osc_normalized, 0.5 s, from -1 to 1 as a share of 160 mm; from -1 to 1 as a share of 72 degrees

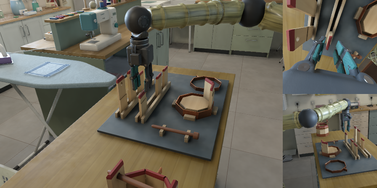R 886 -187 163, -1 1 -100, -99 12 1, 34. Camera 670 530 532, 26 -84 -48, -96 -27 -5

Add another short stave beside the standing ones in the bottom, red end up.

[0.023, 0.010, -0.008, -0.003, 0.000, 0.000, 0.39]
